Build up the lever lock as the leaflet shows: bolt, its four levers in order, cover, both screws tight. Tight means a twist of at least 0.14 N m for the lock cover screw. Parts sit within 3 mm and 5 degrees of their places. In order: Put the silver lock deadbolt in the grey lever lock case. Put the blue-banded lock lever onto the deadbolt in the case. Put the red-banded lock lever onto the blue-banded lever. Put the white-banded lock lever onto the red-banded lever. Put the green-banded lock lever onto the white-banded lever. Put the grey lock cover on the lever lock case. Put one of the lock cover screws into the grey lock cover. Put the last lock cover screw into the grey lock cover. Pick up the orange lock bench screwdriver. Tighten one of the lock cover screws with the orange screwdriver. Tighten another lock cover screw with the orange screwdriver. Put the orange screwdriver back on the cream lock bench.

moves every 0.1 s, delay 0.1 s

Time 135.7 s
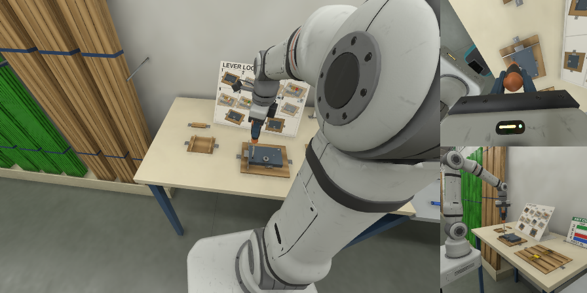C548 R531609364500600501550499587033e532515278

R502502503500559501500
R501502501501559500500
R501502500501559500500
R503502500501559501500
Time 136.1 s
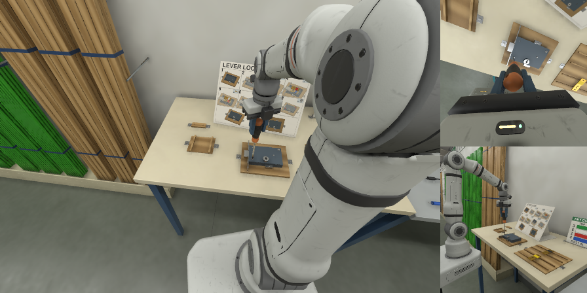C548 R532609365501600500598499521033e532515279

R503502501500559501500
R503502500500559501500
R503502500500559501500
R503502498501559501500
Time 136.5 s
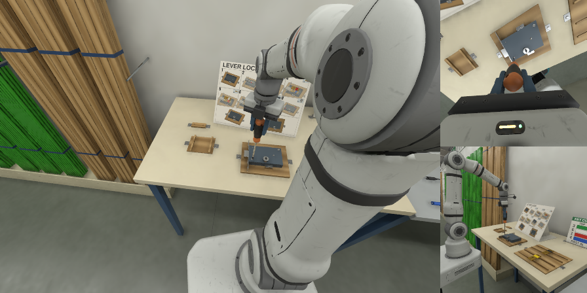C548 R533609365501600500581500441033e532515279

R502502497501559501500
R501502497501559500500
R500502497501560500500
R501502498500559501500
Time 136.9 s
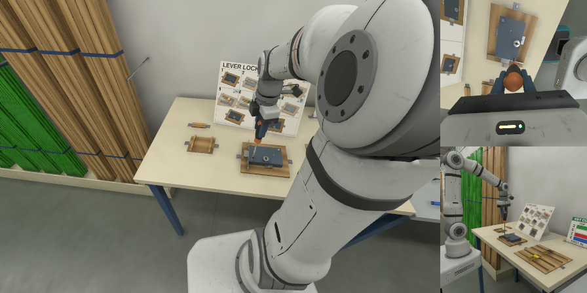C548 R534609364500600500510500400033e532515278

R501502498500559501500
R500502498500559501500
R498502497501559500500
R498502497501559500500
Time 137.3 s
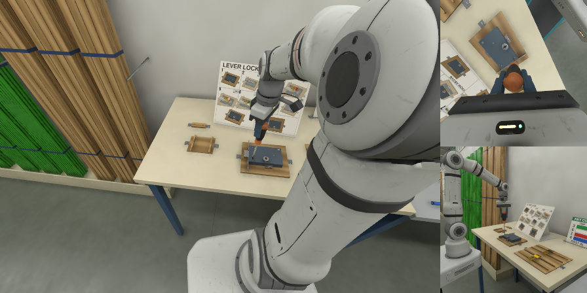C548 R534610363500600500432500427033e532515277

R498502499500555500500
R498502500500536500500
R500502500500515500500
hold
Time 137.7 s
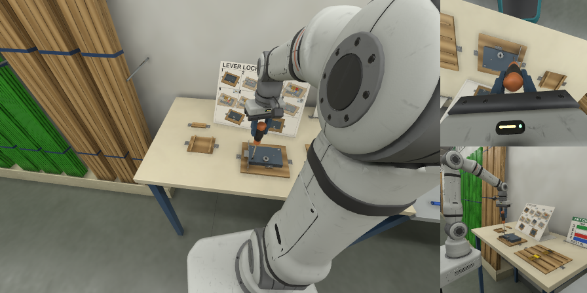C548 R533610362500600500402500480033e532515277

hold
R500498500
R499494501500496499500
R501494501500476499500
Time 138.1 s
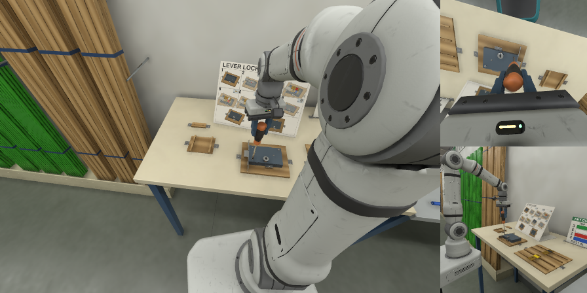C548 R533609362500600500402500481033e532515276

R503496501500454500500
R503499501500442500500
R502500504499439500500
R500500503499439499500
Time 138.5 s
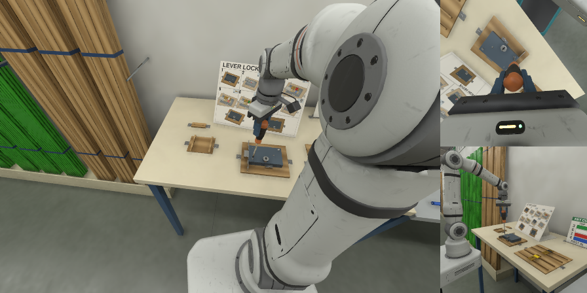C548 R534608363500600500434500425033e532515276

R499500502500440499500
R500499502500440500500
R499499503499439500500
R499500504499439500500
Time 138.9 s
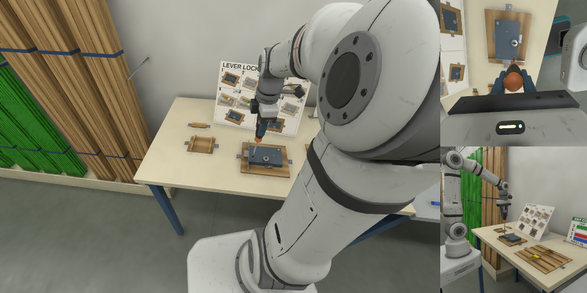C548 R534608364500600501504501400033e532515277

R497500502499439499500
R499500500500439500500
R498500500500439500500
R498500500500440500500
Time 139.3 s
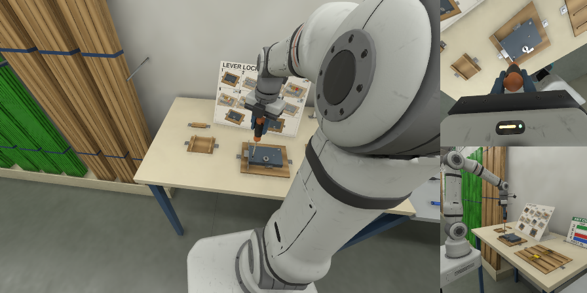C548 R533608365500600500586500449033e532515278

R496499499500439499500
R496499500499439499500
R497500500499439499500
R499500500499440500500
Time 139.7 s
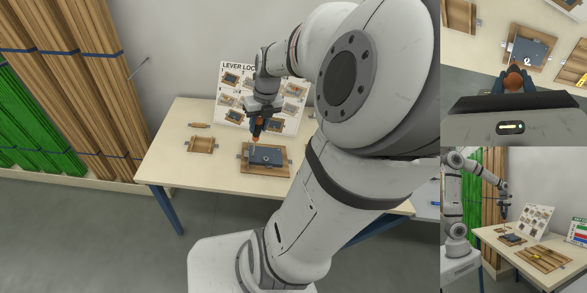C548 R532608365500600500594500534033e532515278

R499500497500440500500
R499499496500439500500
R498499496500439499500
R500500496500439499500
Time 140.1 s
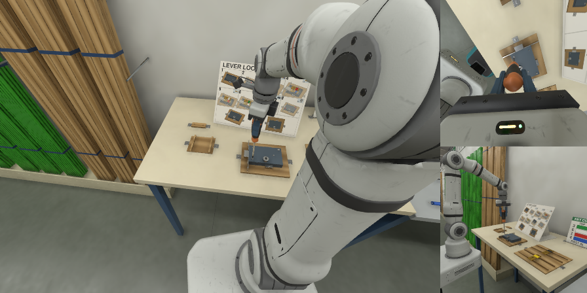C548 R531608364500600500534500594033e532515277

R502500497500443500500
R501502498500464500500
R500504500500488500500
R500505501500508500500
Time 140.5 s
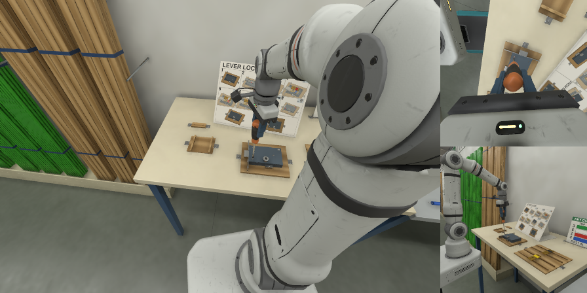C548 R532609363500600500471500596033e532515276

R500504502500523500500
R499502502500539500500
R500502503500551500500
R500502503500557500500
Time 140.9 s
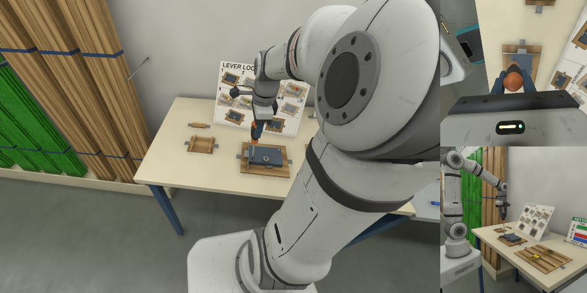C548 R531610363500600500510500599033e532515278

R500502502501559500500
R501502502501559500500
R502502501501559501500
R503502503500559501500
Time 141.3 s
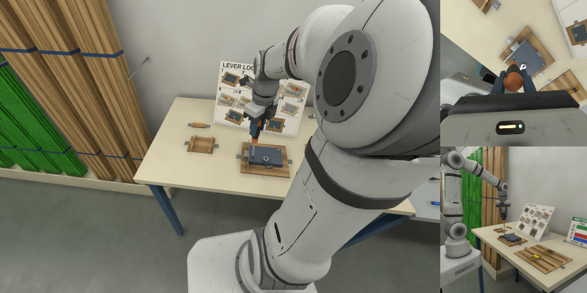C548 R532610364500600501581499559033e532515278

R503502502500559501500
R502502502500559500500
R502502500501559500500
R504502499501559501500
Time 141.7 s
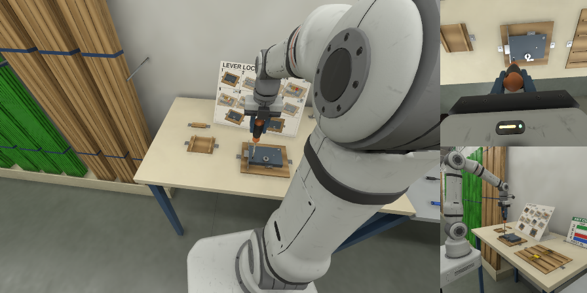C548 R533610365501600500598499479033e532515280

R503502499501560501500
R503502498501560501500
R501502498501559500500
R501502498501559500500
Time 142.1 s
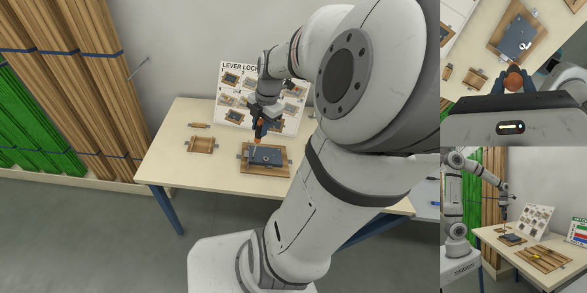C548 R534610364500600500549500413033e532515279

R500502498501559500500
R501502497501559501500
R501502497501559501500
R500502497501559501500
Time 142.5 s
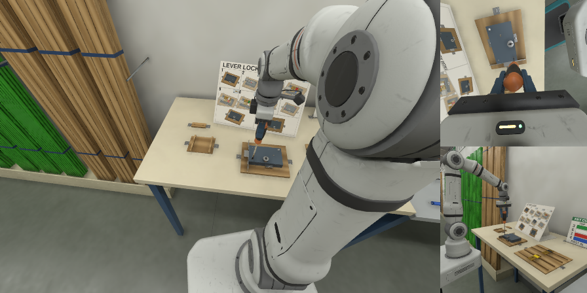C548 R534610363500600500468500405033e532515278

R498502499500559500500
R498502499500559500500
R498502498501555500500
R499502499501536500500
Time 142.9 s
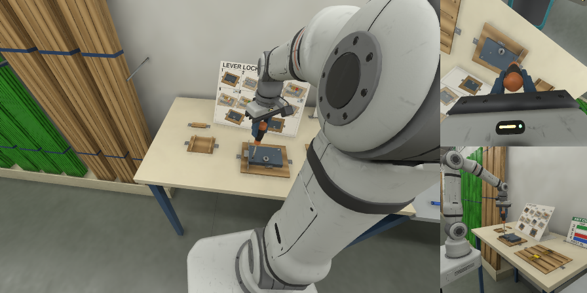C548 R534610362500600500408500460033e532515277

hold
R500502501500503500500
hold
R500501500
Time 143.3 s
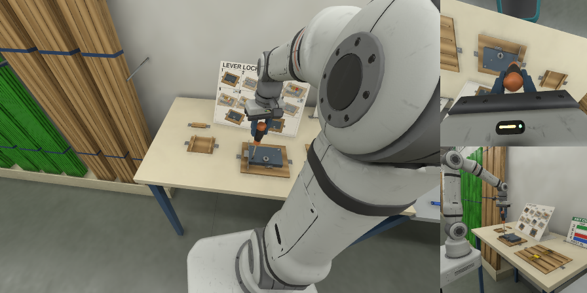C548 R533610362500600500402500481033e532515277

R501498500
R501494501500496500500
R501494501500476499500
R502496502500454499500
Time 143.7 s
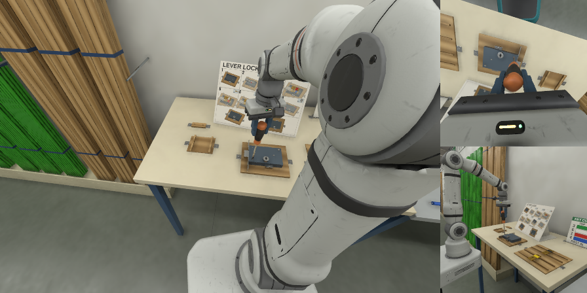C548 R534608362500600500403500476033e532515276

R502499502500442500500
R502500502500440500500
R502500501500439500500
R499500503499439499500
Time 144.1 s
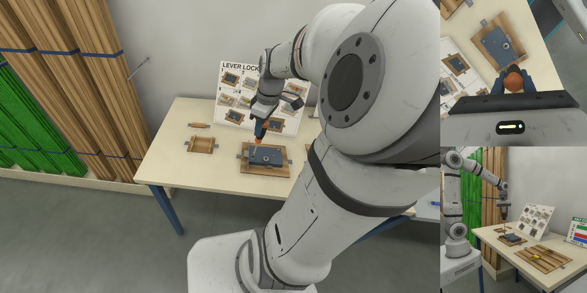C548 R534608363500600501452501412033e532515276

R499500504499440499500
R498500504499440499500
R499499503499439500500
R499499501500439500500
